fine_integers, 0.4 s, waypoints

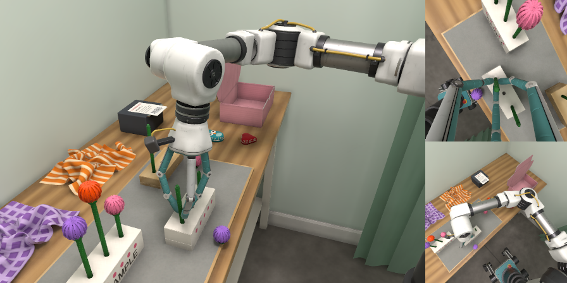R 493 144 908, 6 13 -99, 63 -77 -6, 6, tips 0 -13 199, 9 6 199, -4 2 197. Camera 205 543 1362, 41 -75 -51, -88 -48 -1
49270,14367,90806,-28589,-10165,-1572,635,0,-1305,19866,930,601,19886,-403,222,19653

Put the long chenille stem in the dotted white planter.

49335,14358,91717,-28583,-10170,-1574,1381,0,-1348,19879,1245,707,19888,-1135,657,19857
